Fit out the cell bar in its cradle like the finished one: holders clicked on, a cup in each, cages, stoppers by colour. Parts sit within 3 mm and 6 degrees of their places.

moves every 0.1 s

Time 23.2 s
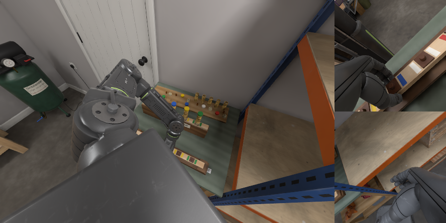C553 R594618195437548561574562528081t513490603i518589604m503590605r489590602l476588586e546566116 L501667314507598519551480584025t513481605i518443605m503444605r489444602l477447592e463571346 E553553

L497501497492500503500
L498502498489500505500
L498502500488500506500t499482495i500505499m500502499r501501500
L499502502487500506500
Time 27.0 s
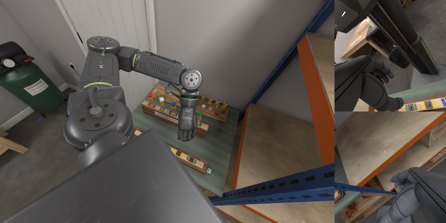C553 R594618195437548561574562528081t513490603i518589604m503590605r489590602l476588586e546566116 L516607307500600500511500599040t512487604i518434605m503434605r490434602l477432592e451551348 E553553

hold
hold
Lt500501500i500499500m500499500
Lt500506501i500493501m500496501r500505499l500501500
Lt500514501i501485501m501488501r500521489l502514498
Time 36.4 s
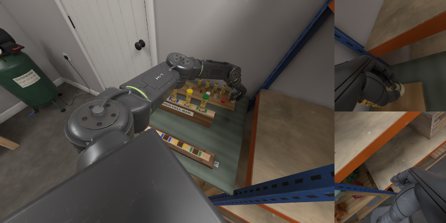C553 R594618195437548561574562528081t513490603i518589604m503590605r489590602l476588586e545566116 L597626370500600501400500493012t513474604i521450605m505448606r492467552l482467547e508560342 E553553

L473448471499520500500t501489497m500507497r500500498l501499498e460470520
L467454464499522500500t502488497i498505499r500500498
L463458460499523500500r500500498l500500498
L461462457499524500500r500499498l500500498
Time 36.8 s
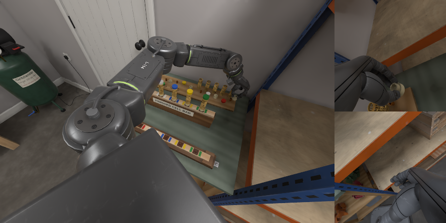C553 R594618195437548561574562528081t513490603i518589604m503590605r489590602l476588586e546566116 L587610359500600501401500517012t513474605i520450606m506448606r492467550l483466545e494551349 E553553

L460465456499524501500i499506498
L459469454499524501500e463488506
L458472453499523501500e466489503
L457477452499523500500m499508496r499499499l500499500e467490502
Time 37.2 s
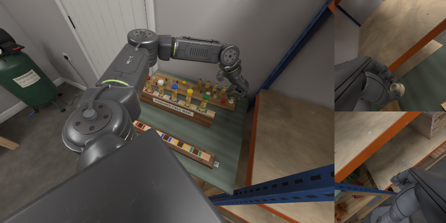C553 R594618195437548561574562528081t513490603i518589604m503590605r489590602l476588586e546566116 L574599344500600501410500543012t513474605i520450606m506448606r492466548l482466543e481547351 E553553

L456483451499523500500
L455492450499524501500
L455500450499524501500
L456511451499523501500
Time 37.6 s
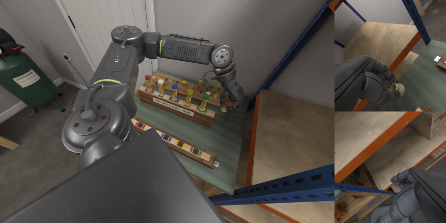C553 R594618195437548561574562528081t513490603i518589604m503590605r489590602l476588586e546566116 L559595327500600501425500566012t513474605i520450606m505448606r491465548l482466543e470545351 E553553

L457518452499523500500
L458526453499523500500e486509498
L460530454499523500500e491509498
L462535457499523501500e496510499
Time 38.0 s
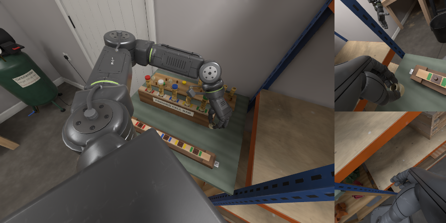C553 R594618195437548561574562528081t513490603i518589604m503590605r489590602l476588586e546566116 L546603311500600500445500583012t513474605i520450606m505448606r491465548l482466543e464549351 E553553

L465539460499523501500
L471540468500521500500
L479538477500517500500
L488531488500511500500
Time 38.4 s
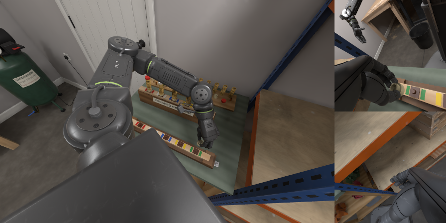C553 R594618195437548561574562528081t513490603i518589604m503590605r489590602l476588586e546566116 L535616300500600500467500594012t513474605i520450606m505448606r491465548l482466543e465553351 E553553

L494523494
L497513498
hold
hold
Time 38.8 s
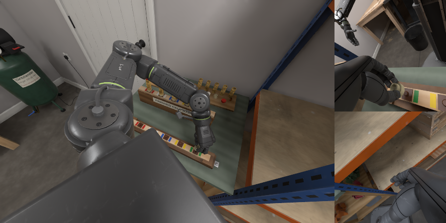C553 R594618195437548561574562528081t513490603i518589604m503590605r489590602l476588586e546566116 L534622298500600500471500596012t513474605i520450606m505448606r491465548l482466543e466556350 E553553

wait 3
L500499500
hold
L500499500
hold
hold
L499507500
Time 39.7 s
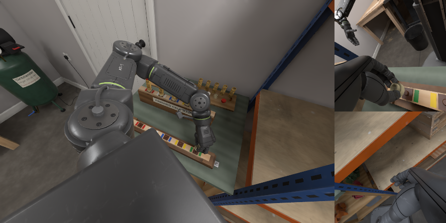C553 R594618195437548561574562528081t513490603i518589604m503590605r489590602l476588586e546566116 L534622298500600500471500596012t513474605i520450606m505448606r491465548l482466543e466556350 E553553

L499513499
L499517499
L499515499
L499512500
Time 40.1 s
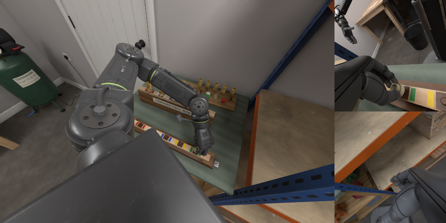C553 R594618195437548561574562528081t513490603i518589604m503590605r489590602l476588586e546566116 L534627298499600500471500596012t513474605i520450606m505448606r491465548l482466543e467558350 E553553

L499508500500500499500
L499506500
L499506499
L499507500
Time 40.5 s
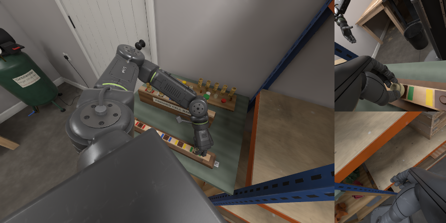C553 R594618195437548561574562528081t513490603i518589604m503590605r489590602l476588586e546566116 L535629298500600500471500596012t513474605i520451606m505448605r491465548l482466543e468559350 E553553

L499509500t501489497i499504499m500509496r500499499
L499511500
L499512501
L499511501
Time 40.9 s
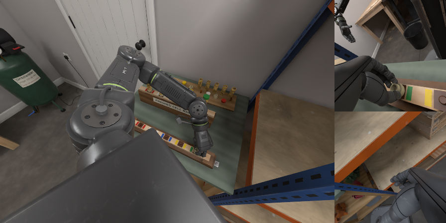C553 R594618195437548561574561528081t513490603i518589604m503590605r489590602l476588586e547566116 L535631298500600500471500596012t513475605i520452605m505449605r491464547l482465543e469560350 E553553

L499509501t501487496i499505498m500505498l500499500
hold
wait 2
L499503502e502499500
L499499502t500490498i499503499m500504499e501495501
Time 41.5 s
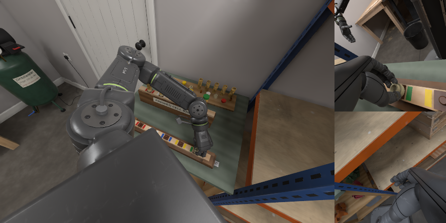C553 R594618195437548561574561528081t513490603i518589604m503590605r489590602l476588586e547566116 L535631298500600500471500596012t513476605i520452605m505449605r491464547l482465543e469560351 E553553

L499498501t500497500i500501500m500501500e501495501
Lt500501500i500500499m500500499e500499500
Lt500502500i500499500m500499499
L499499500t500503500i500499500m500498500
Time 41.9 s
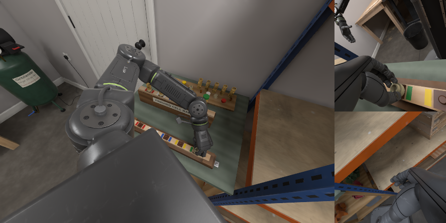C553 R594618195437548561574562528081t513490603i518589604m503590605r489590602l476588586e546566116 L534630298500600500471500596015t513477605i520450605m505448605r491464547l482465543e468559350 E553553

Lt500503500i500498500m500497500
hold
Lt500499500i500496500m500498500r500502502l500500502
L499498500t500499499i500495500m500497500r500502506l500502504
L499489500t500502499i500493500m500495500l501503504
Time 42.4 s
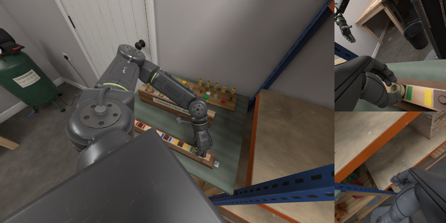C553 R594618195437548561574562528081t513490603i518589604m503590605r489590602l476588586e546566116 L534630298500600500471500596020t513478605i520446605m505445605r491466549l482465545e468559350 E553553

L499477500500498499500i500494500r500500503l501502504
L499459500500495498500t500503500r500500502l500500502
L499444501501492497500r500500502l500500502
L500435503502489496500
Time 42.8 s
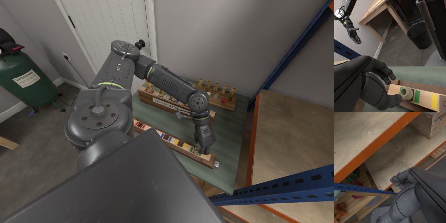C553 R594618195437548561574562528081t513490603i518589604m503590605r489590602l476588586e546566116 L535619298502600500467500594028t513481604i520441605m505441605r491466553l482467548e464555350 E553553

L501432507502488495500r500500502e476475497
L505434515502488495500l500500501e479476498
L510438524502488495500e484479496
L517450537502488496500e490486498
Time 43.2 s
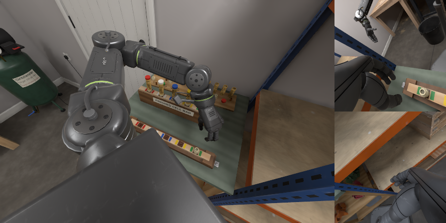C553 R594618195437548561574562528081t513490603i518589604m503590605r489590602l476588586e546566116 L537596303508600504454500589028t513482604i520440605m505441605r491466555l482467550e456547349 E553553

L523463548502488496500e496490499
L527476557502488495500e503493500
L529486561503488495500
L529492562504487495500
